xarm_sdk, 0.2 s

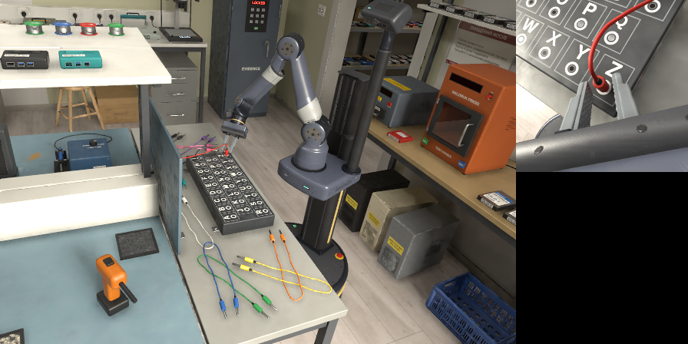R 341 -248 75, 61 27 -74, 39 -92 -2, 26. Base. Camera 1418 874 924, -65 -56 -52, -70 70 12
arm.set_servo_cartesian([341.1, -248.3, 75.1, -178.7, -41.9, 22.2])
arm.set_gripper_position(205)
base.move(0.0, 0.0, 0.0)

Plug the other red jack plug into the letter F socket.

arm.set_servo_cartesian([335.0, -251.2, 80.7, -178.6, -42.0, 22.2])
